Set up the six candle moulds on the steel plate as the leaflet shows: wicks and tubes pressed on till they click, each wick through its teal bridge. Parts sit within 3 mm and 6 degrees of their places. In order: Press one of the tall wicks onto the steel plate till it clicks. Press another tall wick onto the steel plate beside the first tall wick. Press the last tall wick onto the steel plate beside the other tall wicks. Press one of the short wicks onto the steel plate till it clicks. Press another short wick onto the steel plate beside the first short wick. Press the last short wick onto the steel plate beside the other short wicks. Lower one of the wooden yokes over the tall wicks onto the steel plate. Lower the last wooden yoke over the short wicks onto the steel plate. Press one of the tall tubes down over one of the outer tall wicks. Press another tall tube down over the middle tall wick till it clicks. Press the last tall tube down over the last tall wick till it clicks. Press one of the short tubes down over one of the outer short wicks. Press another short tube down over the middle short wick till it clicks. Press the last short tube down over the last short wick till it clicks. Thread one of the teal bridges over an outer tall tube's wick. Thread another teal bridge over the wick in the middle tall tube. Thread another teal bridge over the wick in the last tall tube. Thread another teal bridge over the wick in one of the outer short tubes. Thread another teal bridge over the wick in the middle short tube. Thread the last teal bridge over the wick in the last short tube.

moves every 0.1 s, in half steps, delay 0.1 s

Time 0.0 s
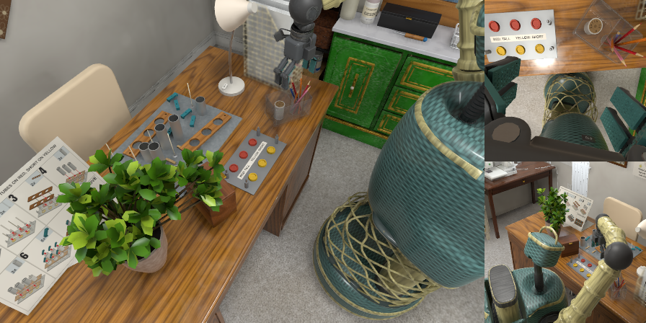C553 R536659454500600500577500563112e647570490

hold
R500496500
R500484500e500484500
R501468498e500466500
R500454497e501456498
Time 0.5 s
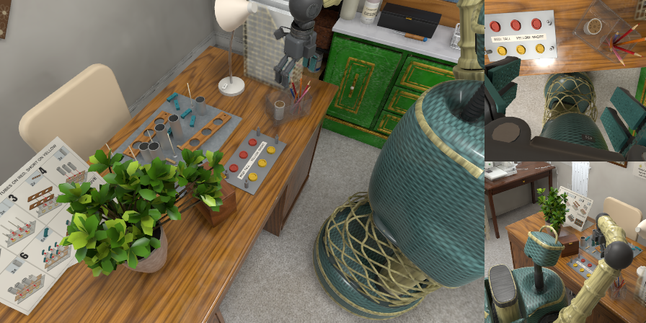C553 R536656454500600500577500563112e647569490

R500448500e502456497
R500452500e501458498
R500458500e500458500
R500460500e499460502
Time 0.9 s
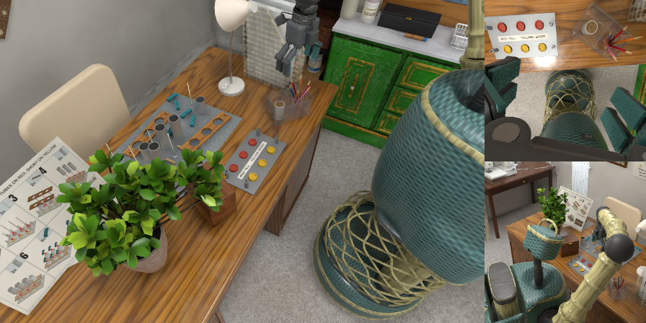C553 R536646454500600500577500563112e648559490

R500458500e500458500
R500460500e500458500
R498462499e497458500
R498470499e496460502
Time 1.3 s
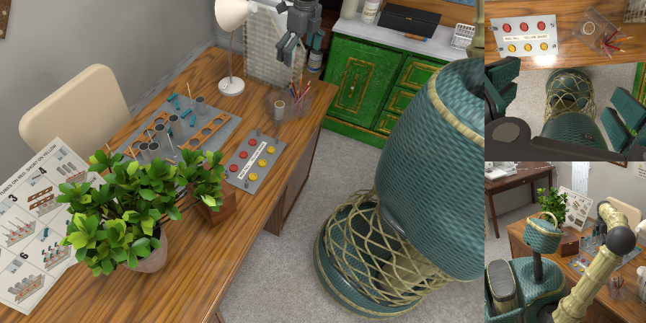C553 R536637454500600500577500563112e648550490

Re498476503
hold
R500500500
hold
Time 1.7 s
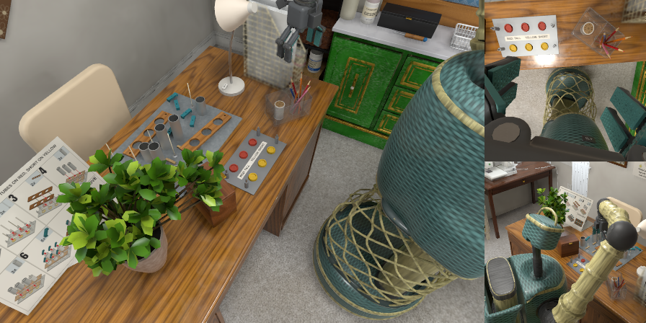C553 R536634454500600500577500563112e647545490

hold
hold
B500500502
B500500507
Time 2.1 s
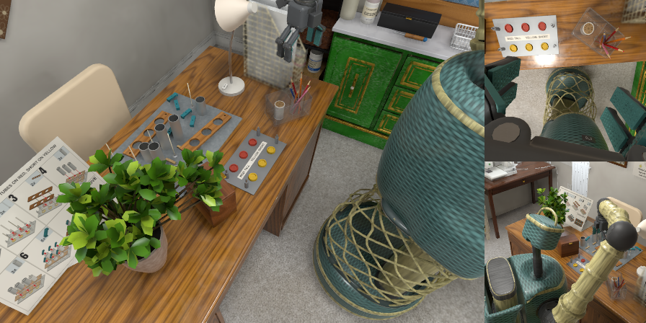C553 R536634454500600500577500563112e647545490

B500500513
B500500520
R500500500 B500500526
R500500497 B500500531
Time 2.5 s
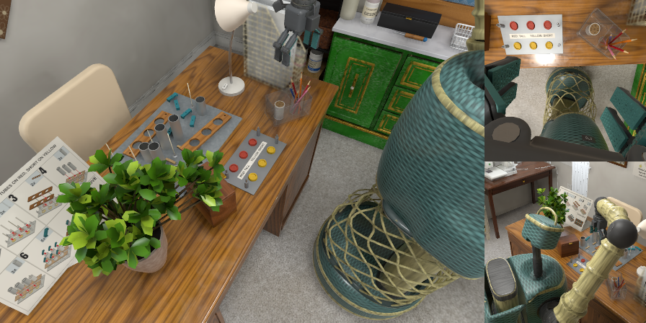C553 R533634449500600500574500567112e643545490

B500500536
B500500542
B500500548
B500500553
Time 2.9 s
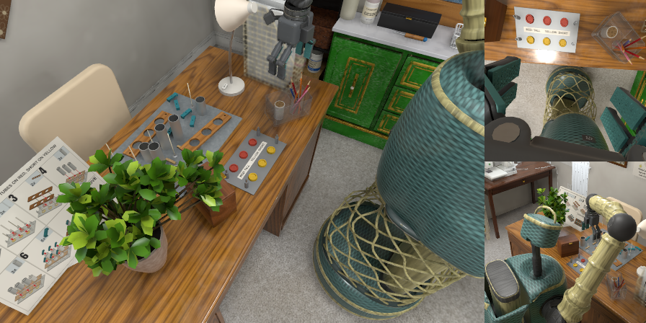C553 R527634434500600500566500575112e632545488

B500500557
B500500560
B500500565
B500500569
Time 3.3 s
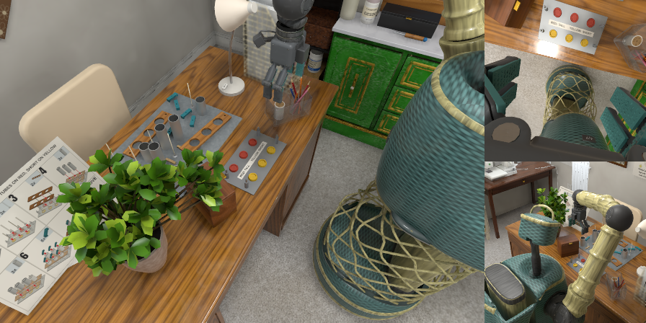C553 R521634411500600500552500586112e616545483

R500500497 B500500573
B500500575
B500500578
B500500580
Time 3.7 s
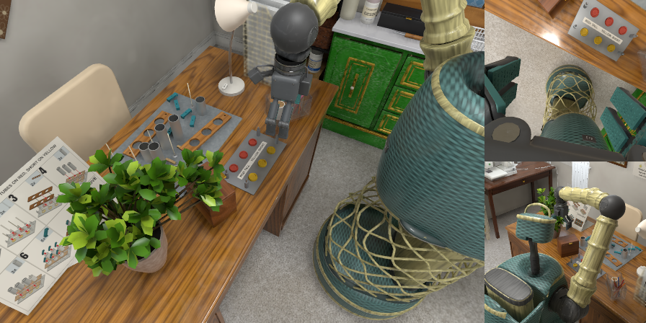C553 R519634381500600500531500595112e596545472

B500500583
B500500584
B500500586
B500500585
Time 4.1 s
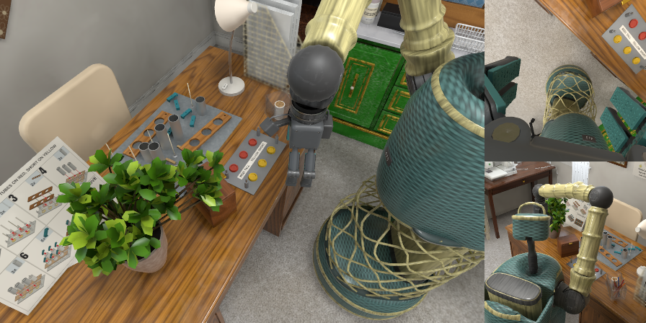C553 R526634347500600500507500600112e577545455

B500500585
B500500586
B500500584
B500500582
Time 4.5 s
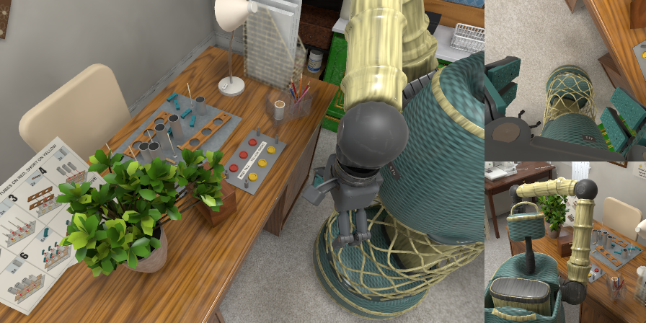C553 R538634320500600500484500599112e563545433

B500500582
B500500581
B500500577
B500500574
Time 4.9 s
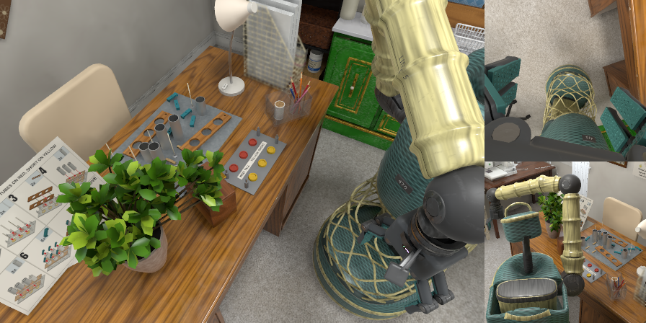C553 R559634293500600500460500592112e554545410

B500500571
B500500568
B500500563
B500500560
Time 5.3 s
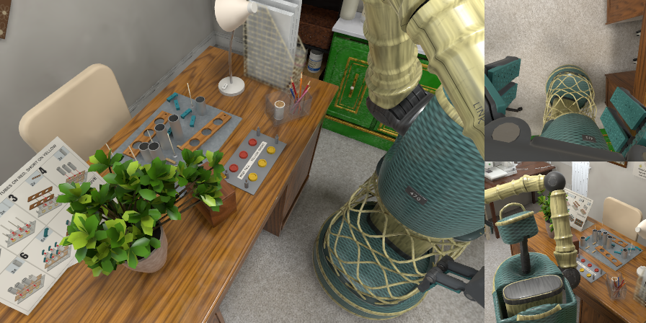C553 R584634273500600500439500579112e552545388

B500500555
B500500549
B500500544
R499498502 B500500540
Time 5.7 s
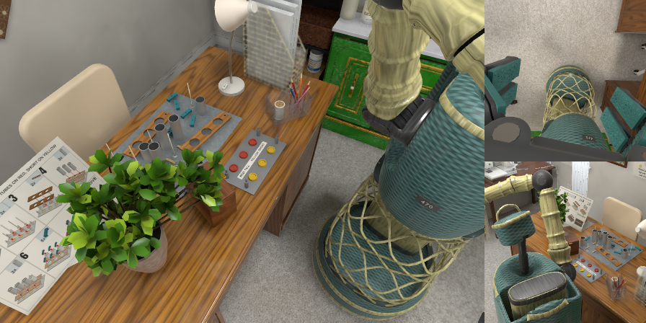C553 R602634265500600500429500570112e554545371

B500500535
B500500528
R499500502 B500500522
B500500516
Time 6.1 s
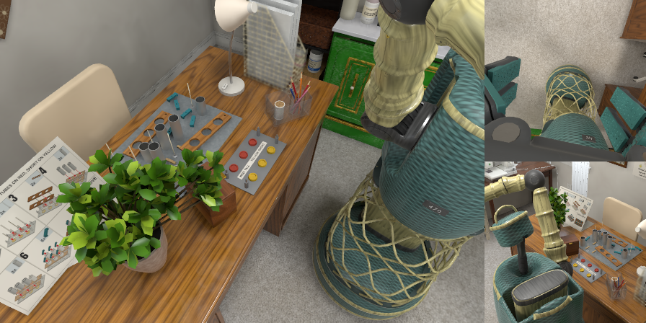C553 R616634260500600500421500561112e556545360

R497500500 B500500511
hold
R500500500 B504500501
B513500499
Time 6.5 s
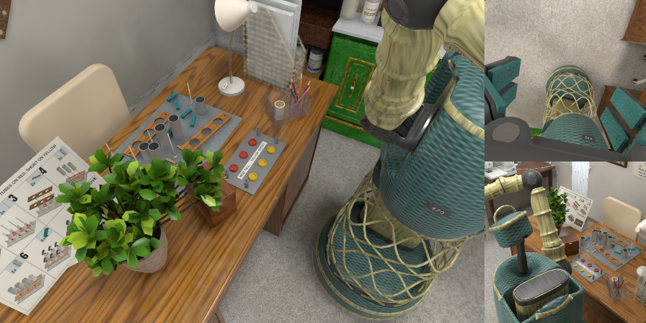C553 R619634259500600500419500559112e557545357

B523500499
B532500499
B540500499
B548500500
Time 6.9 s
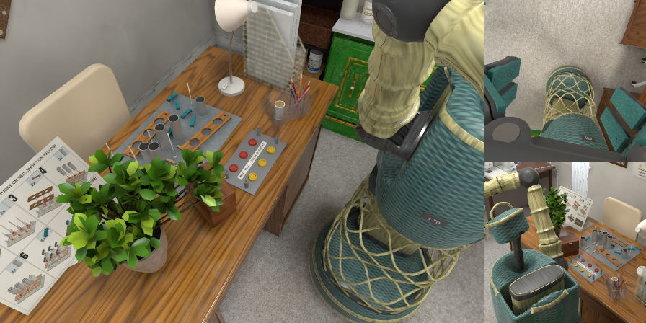C553 R614634251500600500419500559112e552545350

B556500500
B561500499
B566500499
B568500500
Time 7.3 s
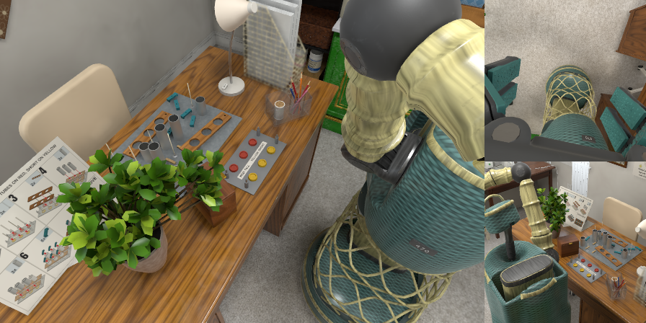C553 R598634230500600500420500559112e538545331

B568500500
B568500499
B566500499
B563500499
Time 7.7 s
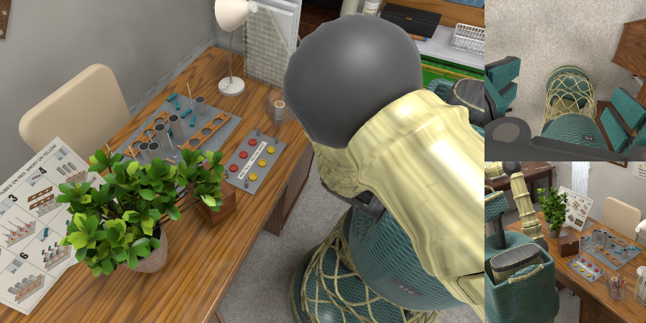C553 R580634206500600500420500559112e520545307

B558500500
B551500500
B545500500
B537500500
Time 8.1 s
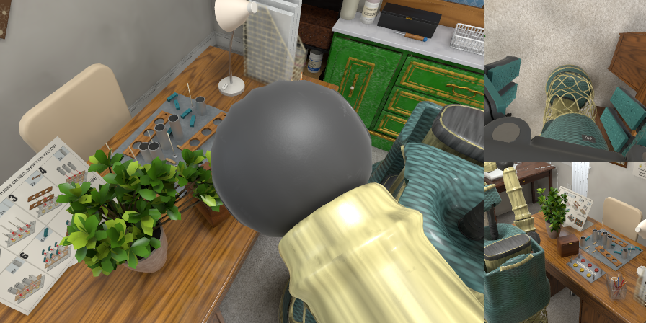C553 R565634186500600500420500560112e505545287

B527500500
B517500500
B508500499
B502500496
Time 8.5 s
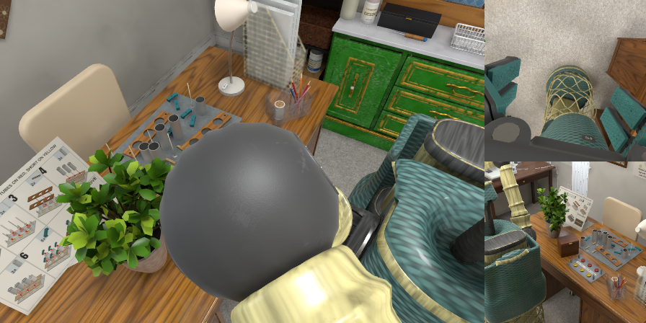C553 R559634178500600500420500560112e497545277

B500500490
B499500482
B499500473
R499500502 B499500465
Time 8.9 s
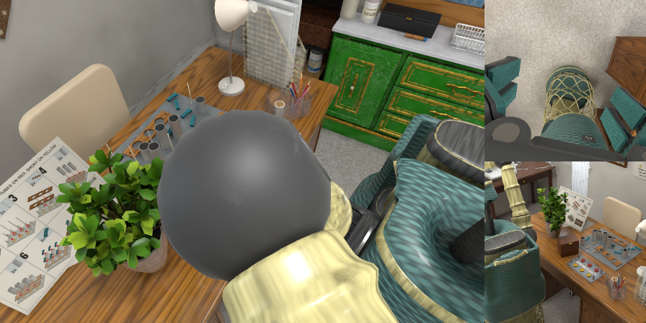C553 R554634179500600500422500563112e496545279

B499500458
R499500502 B500500451
B500500445
B500500438
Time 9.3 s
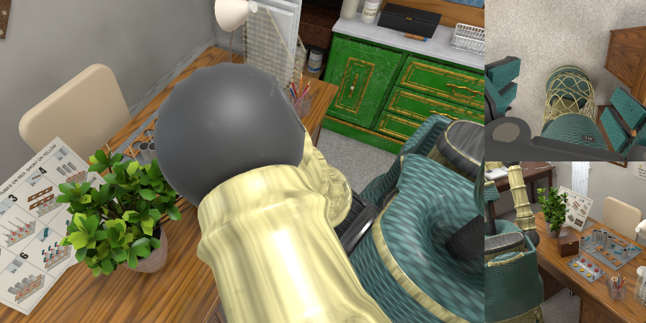C553 R537634186500600500431500573112e494545292

B500500434
R500498500 B500500428
B500500425
B500500422
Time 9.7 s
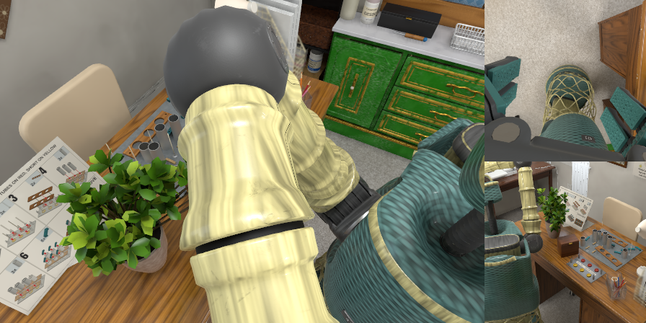C553 R513634201500600500448500585112e492545312

B500500419
R502500501 B500500417
B500500417
B500500418
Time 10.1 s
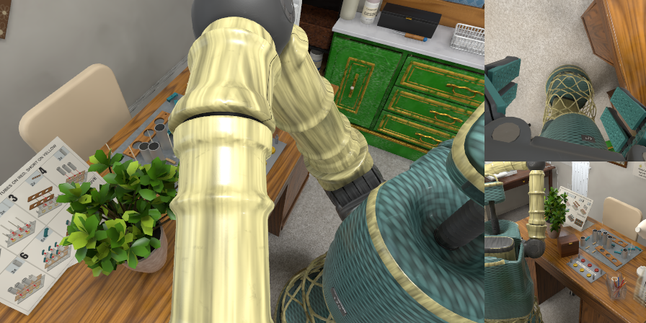C553 R489634224500600500470500595112e496545337

B500500419
B500500420
B500500423
B500500426
